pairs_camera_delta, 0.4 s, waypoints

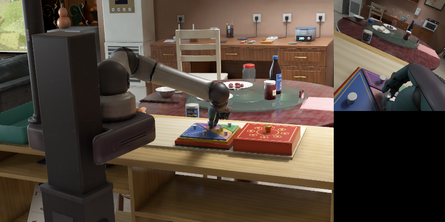R 175 51 2017, -16 82 55, 38 -47 80, 6, tips 15 35 124, 24 56 125, 6 55 125, -10 43 56, -22 42 51. Base. Camera 639, -5 -97 -26

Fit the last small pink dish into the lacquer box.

position x=-1 y=-6 z=-1 rotation rx=-0.1 ry=+0.0 rz=+0.1 grip=+7 thumb thumb_x=+0 thumb_y=-4 thumb_z=+0 index index_x=+0 index_y=+4 index_z=+0 middle middle_x=+0 middle_y=+4 middle_z=+0 ring ring_x=+0 ring_y=+0 ring_z=+0 little little_x=+0 little_y=+0 little_z=+0
